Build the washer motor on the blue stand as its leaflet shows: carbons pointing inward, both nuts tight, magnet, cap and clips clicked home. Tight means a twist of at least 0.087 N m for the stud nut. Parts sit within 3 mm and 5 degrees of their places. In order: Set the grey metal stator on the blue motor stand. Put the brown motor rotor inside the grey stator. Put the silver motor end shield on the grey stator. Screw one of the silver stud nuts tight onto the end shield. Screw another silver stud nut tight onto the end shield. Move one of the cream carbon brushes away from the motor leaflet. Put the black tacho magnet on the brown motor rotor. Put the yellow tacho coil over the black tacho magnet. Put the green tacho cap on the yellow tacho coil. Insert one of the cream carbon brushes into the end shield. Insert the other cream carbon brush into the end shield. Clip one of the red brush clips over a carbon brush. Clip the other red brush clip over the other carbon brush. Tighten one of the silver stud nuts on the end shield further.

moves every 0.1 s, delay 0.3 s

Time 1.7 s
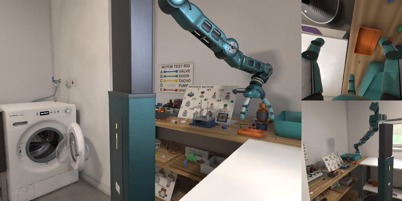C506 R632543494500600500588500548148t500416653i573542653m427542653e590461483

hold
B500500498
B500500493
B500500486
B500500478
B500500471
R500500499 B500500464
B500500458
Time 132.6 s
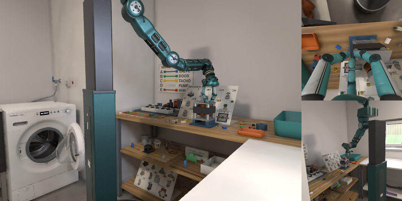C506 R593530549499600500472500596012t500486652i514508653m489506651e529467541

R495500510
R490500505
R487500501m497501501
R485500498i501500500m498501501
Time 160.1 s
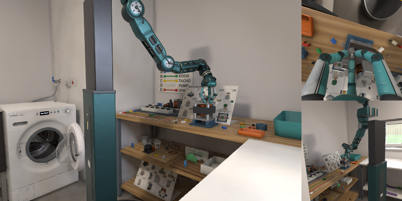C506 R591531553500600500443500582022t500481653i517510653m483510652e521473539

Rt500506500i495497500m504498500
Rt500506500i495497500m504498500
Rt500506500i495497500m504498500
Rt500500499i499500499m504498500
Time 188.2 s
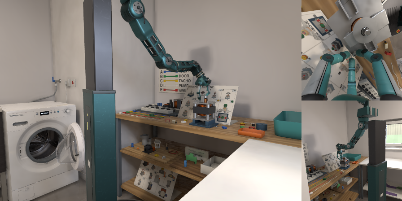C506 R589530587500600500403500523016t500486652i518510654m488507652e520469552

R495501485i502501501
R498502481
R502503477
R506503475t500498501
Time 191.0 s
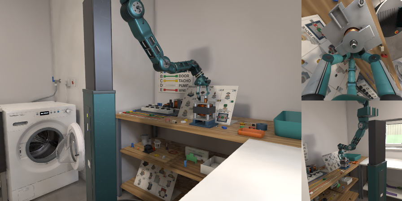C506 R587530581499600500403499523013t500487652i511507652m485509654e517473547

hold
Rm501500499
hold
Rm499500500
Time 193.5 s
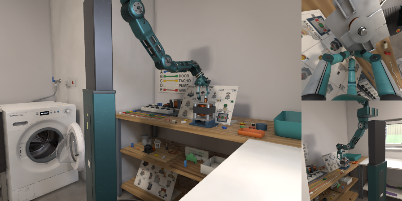C506 R588530587500600500403500523014t500485653i515508653m488507652e519470551

R494501486
R497502482t500504498
R500502481t500507497
R503501486t500510496
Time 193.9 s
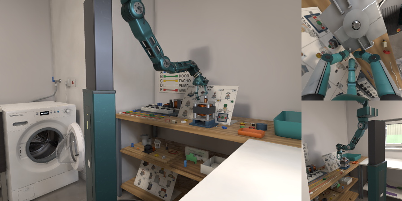C506 R586530588501600501403501523014t500482654i512507653m488507652e516473550

R508500492t500508497i501500500
R511501498500500500500t500501500
R513501502t500498501i503502500
R515500505m503498499
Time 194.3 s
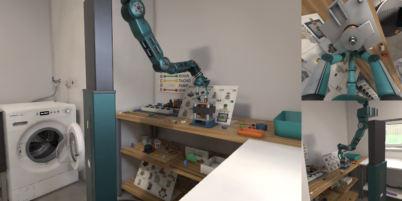C506 R587530581500600500403500523011t500486652i511506652m487507652e516474547

R514499507t500498501i501501500m505497499
R505500507m507496498
R496500508
R490499504m501500500
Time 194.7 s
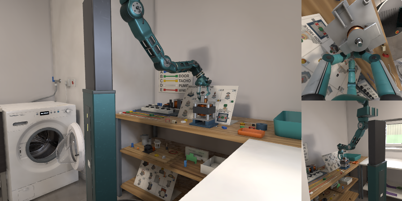C506 R590530583500600500403500523015t500487652i513507652m483510654e519471548

R489499501i499499500m499501500
R493500499i498499499
hold
hold
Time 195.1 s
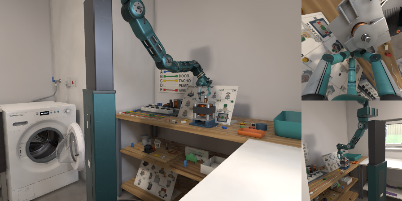C506 R590530584500600500403500523013t500486653i515508653m489506652e519470550

hold
hold
hold
hold
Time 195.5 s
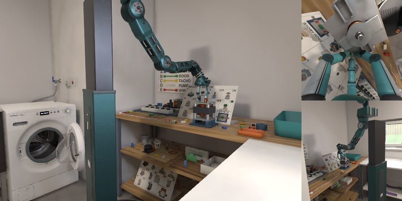C506 R588531584500600500403500523013t500485653i513507652m488507652e518472549

hold
hold
R500501501500487500500
R500501502500474500500
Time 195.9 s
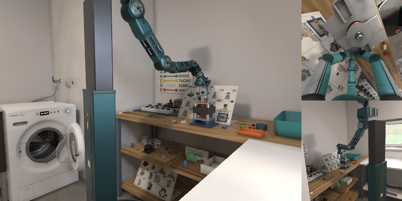C506 R588530584500600500403500523013t500485653i513507652m488507652e518472549

R500501500500468500500
R501500500500470500500
R501500500500480499500
hold
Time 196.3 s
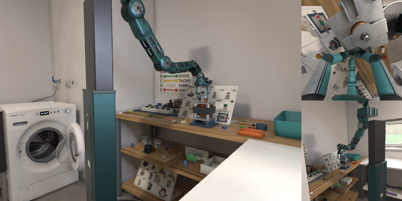C506 R588531585500600500400500506012t500485653i513507652m488507652e517473548

R500500500501499500500
hold
hold
Rt500503500i501500500m502499500
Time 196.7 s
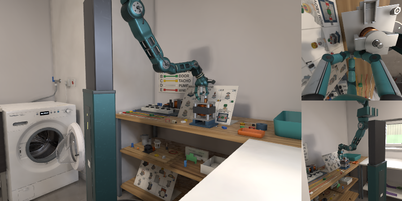C506 R589531585501600500403501476012t500486653i513507652m488507652e516475545

Rt500505500m504498500
Rt500505500
Rt500501499m504498500
Rt500502499m501500500
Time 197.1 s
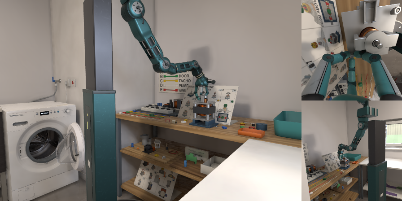C506 R589531585500600501403500477011t500487653i513508652m488507652e516475544

Rt500511494i488493493m512493492
Rt500520489i477487485m522487483
Rm522487483
R500500499500501500500t500519489m521488485
R499499499500509500500
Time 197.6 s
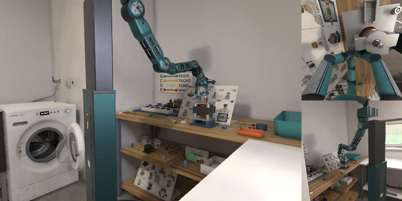C506 R589531585500600501403500477007t500489653i513507652m491505652e516475544

R499499499500517500500
R500500500500522500500t500520488i479488485m522487483
R499499500499523501500t500522486i476486483m525485480
R499499500499523500500t500521488i477487484m524486482
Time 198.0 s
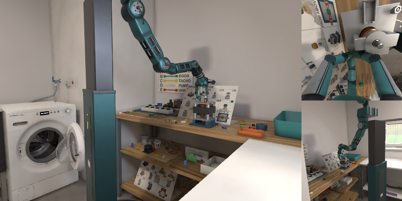C506 R589531585500600501402500481004t500491652i511506651m492504651e516475545

R499500500500522500500t500519488i479488485m522487483
R499499500500522500500t500522486i476486482m525485480
R498499500500523501500t500519488i479487485m522487483
R498499500500523501500t500522486i476486482m525485480
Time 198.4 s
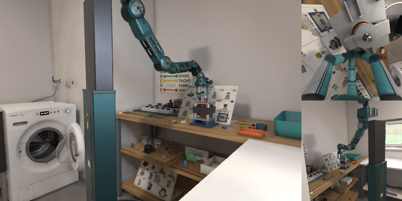C506 R589531585500600500401500513004t500491652i511506651m492504651e517472548

R498499500500522500500t500524485i473484480m527484477
R498499500499522500500t500525483i472484478m529483475
R498499500499521500500
R498499500500514501500
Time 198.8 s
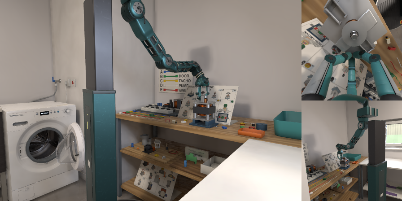C506 R589531585500600501410500543004t500491652i511506651m492505651e520469552

Rt500524484
hold
R497499501500500500500
hold
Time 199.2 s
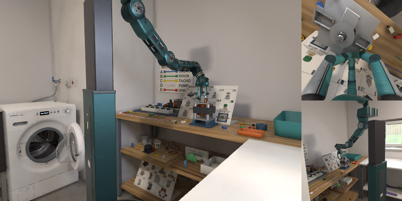C506 R589531584501600500425500566004t500492652i511506651m492504651e524464556

hold
Rt500513493i485491491m516490490
Rt500501500i499500500m501500500
Rt500499500i501500500m499500500
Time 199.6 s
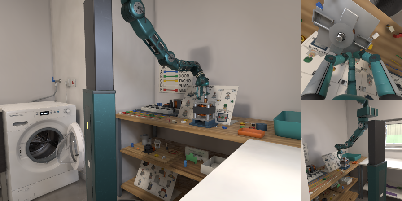C506 R589531585501600500425500567004t500491652i511506651m492504651e524464556

Rt500499499i501501499m499501499
Rt500499499i502501499m499501499
Rt500499499i502501500m498501500
Rt500494499i505503501m494503500
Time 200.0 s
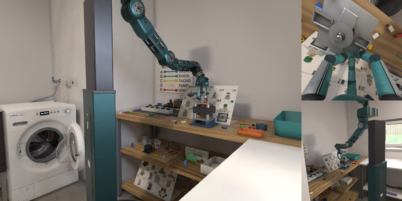C506 R589531585501600500425500567007t500489653i512507652m491505652e524464556

Rt500493499i504502501
Rt500493500i502501501m495503501
Rt500497501
hold
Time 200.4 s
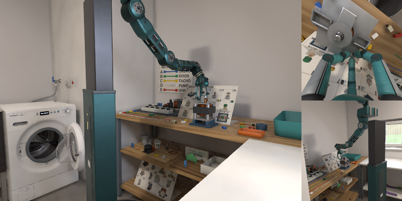C506 R589531585500600500425500566013t500486652i514508651m489507652e524464556

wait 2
Rt500501500
hold
R500500500500494500500t500501500
R500500499500484500500
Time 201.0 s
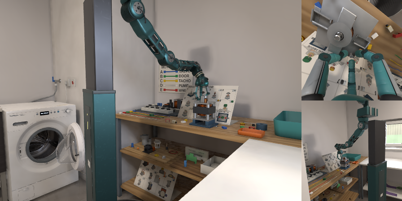C506 R589531585500600500425500566022t500480653i516510652m484509652e524464556

R500500499500482500500
R500500499500489500500
hold
hold
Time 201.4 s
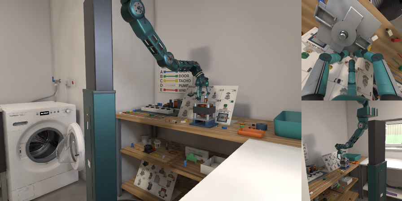C506 R589531585500600500417500555021t500481653i516510652m484509652e522466555

hold
Rt500505500i497498500m504498500
hold
Rt500505500i497498500m504497500
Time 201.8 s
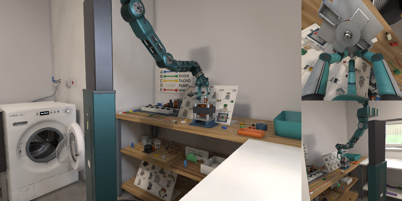C506 R589531585500600500414500550021t500481653i516510652m484509652e521467553

Rt500505500i496498500m505497500
Rt500505500
Rt500503500i496498501m505497500
Rt500500499i496498500m505497499
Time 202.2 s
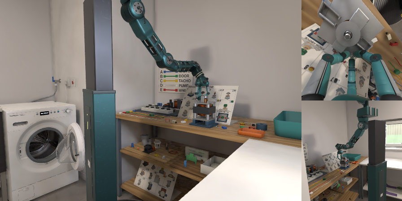C506 R589531585500600500414500550013t500486653i514508652m488507653e521467553

Rt500506497i495497497m506496496
Rt500516491i483490488m518490487
Rt500525485i473484478m527484477
R500500500500503500500t500527483i471483475m530483474
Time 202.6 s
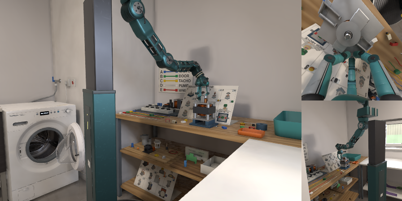C506 R589531585500600500414500550007t500487653i511506653m491505653e521467553

R500499500500509500500
R499499500500514500500m529483475
R500499500500516500500
R500499500500513500500
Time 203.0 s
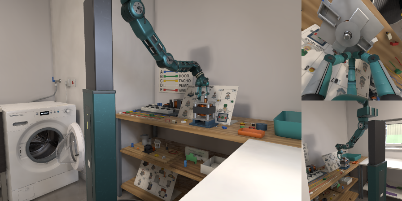C506 R589531585500600500415500553003t500490652i510506651m492504652e521467554

hold
hold
hold
hold
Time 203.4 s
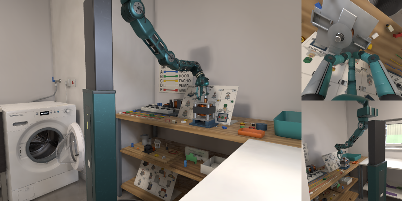C506 R589531584500600500427500568003t500490652i510506651m492504652e524463556

R499499500
hold
hold
hold
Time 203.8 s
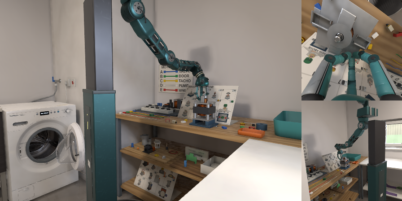C506 R589531584500600500427500568003t500490652i510506651m492504652e524463556

Rt500519488i477486483m523486482
Rt500507496i492495495m508495495
Rt500499500i501500500m499500500
Rt500499500
R499499500t500499500i501501500m499501500
Rt500499499i501501499m498501499
Rt500495499i505503499m494503499
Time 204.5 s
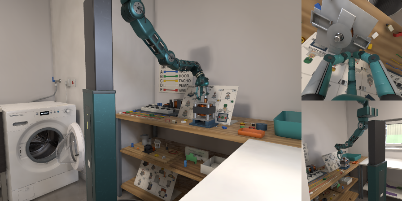C506 R589531585500600500427500568007t500488652i511506652m491505652e524463556

Rt500494499i505503500m494503500
Rt500494500
Rt500495500i501501501
Rt500496501
hold
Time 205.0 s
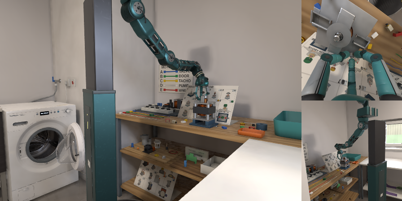C506 R589531585500600500427500568016t500483652i515509651m487508651e524463556

Rt500499501
hold
Rt500501500
R500500499500497500500t500501500
R500500499500482500500t500501500
R500500499500466500500t500501500
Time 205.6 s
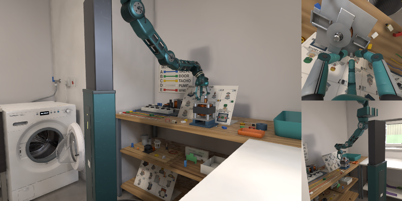C506 R589531585500600500427500568022t500479653i516509652m485509652e524463556

R500499500500456500500t500501500
R500499500500454500500t500501500
R500500500501454499500
R500500499501458499500
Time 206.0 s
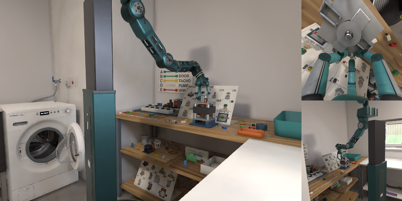C506 R589531584500600500409500542021t500480652i516509652m485509652e521468553

R501500499500473499500
R501500500500489500500
hold
R500500500
